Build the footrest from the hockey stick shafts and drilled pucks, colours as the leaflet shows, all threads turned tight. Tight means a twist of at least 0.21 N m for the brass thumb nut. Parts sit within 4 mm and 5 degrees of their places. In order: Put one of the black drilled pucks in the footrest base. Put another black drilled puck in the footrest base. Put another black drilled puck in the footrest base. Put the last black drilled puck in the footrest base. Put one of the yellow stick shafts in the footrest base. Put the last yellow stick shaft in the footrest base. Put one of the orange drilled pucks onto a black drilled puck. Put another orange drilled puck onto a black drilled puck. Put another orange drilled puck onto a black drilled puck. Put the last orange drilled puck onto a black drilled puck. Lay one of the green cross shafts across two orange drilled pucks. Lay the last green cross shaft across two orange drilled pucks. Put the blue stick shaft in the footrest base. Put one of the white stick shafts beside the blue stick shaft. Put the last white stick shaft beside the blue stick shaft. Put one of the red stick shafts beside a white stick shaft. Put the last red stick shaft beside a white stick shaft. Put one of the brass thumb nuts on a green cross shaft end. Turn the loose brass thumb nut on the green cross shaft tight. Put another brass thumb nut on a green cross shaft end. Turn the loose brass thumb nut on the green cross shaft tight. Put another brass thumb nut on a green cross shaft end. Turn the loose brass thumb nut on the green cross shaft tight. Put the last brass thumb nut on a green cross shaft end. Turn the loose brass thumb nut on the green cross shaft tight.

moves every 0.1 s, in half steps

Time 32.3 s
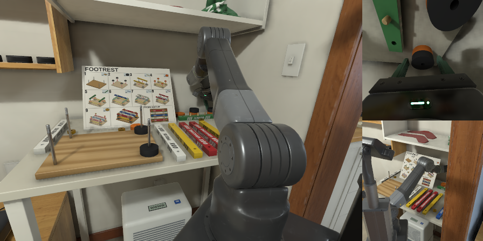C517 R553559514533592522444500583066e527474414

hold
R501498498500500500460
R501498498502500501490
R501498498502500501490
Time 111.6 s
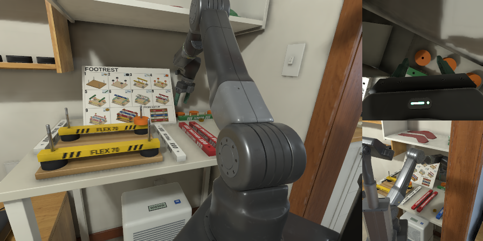C517 R502547497477595520566500576074e519456398

hold
hold
hold
R499526497
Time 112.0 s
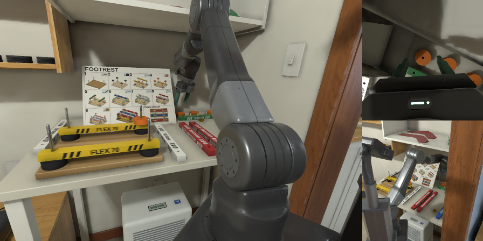C517 R502547497477595520566500576074e519456398

R498552495
R498566495
R500562496
R502548496
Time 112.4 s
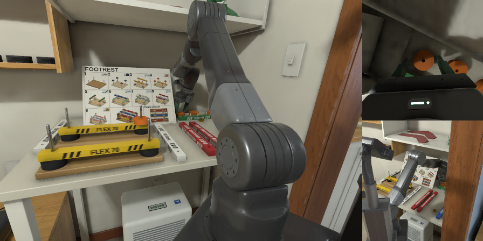C517 R502562496477595520565500576074e518460402

R501528498
R501512498
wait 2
R500498496500500500460
R499498497500500500460
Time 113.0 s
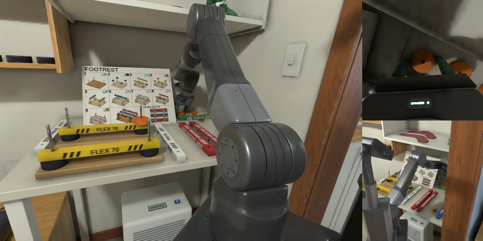C517 R502565496477595520565500576074e518462403

R501496498500500500460
R501496498500500500460
R501498498500500500490
R499498497500500500490
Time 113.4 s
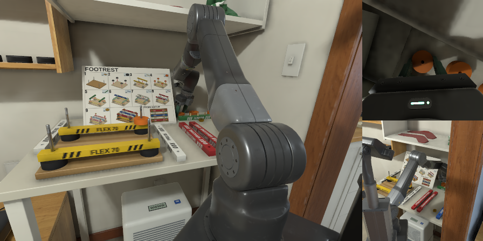C517 R502564496477595520565500576050e518462404

R502494496502500501490
R502478496502500501490
R505460489500500500500
R522444464
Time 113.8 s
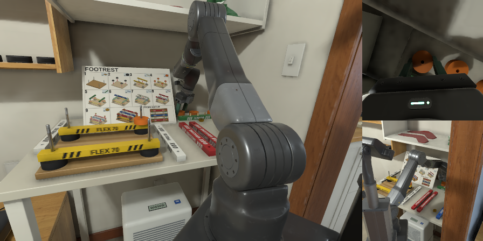C517 R502560496477595520565500576049e518460401

R539438436
R547444418
R548458410
R546470404
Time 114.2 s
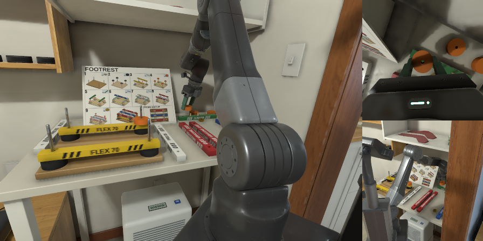C517 R512549480476595521566500575049e524446387

R543478401
R538480399
R530478395
R522478394
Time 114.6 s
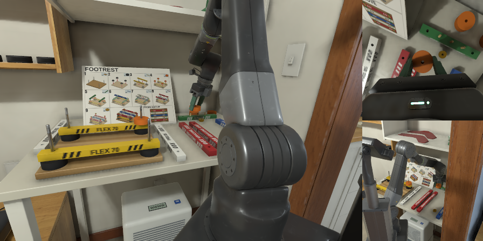C517 R520544458476595521566500575049e529435369

R515478391
R506476391
R497476392
R485478395
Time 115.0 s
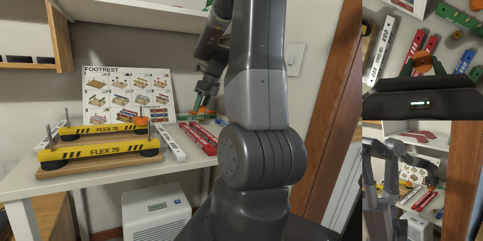C517 R522540434477595521566500575049e532427348

R475478397
R466476398
R456476400
R447478407
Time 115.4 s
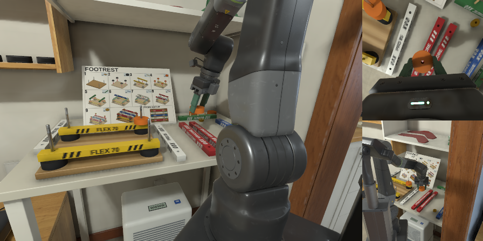C517 R515535412477595521566499575049e536425325

R441478411
R432478416
R426480420
R421480426
